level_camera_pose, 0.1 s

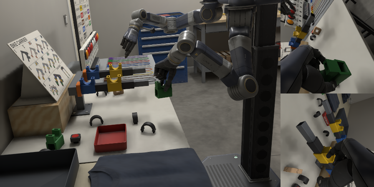R -102 334 1573, -50 87 -2, 5 1 -100, 33, tips 15 14 124, 15 79 125, 6 44 74, -10 40 66, -22 39 60. L 66 406 1192, -34 93 -12, 31 -1 -95, 23, tips 15 -19 124, 16 -70 125, 6 -45 62, -10 -43 55, -22 -42 51. Base. Camera 560, -3 34 94, 100 8 0
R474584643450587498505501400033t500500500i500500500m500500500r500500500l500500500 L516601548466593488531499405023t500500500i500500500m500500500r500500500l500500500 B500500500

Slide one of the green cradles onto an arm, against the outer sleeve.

L521600560465594494517500401008t501479495i502521494r500501500l501501500
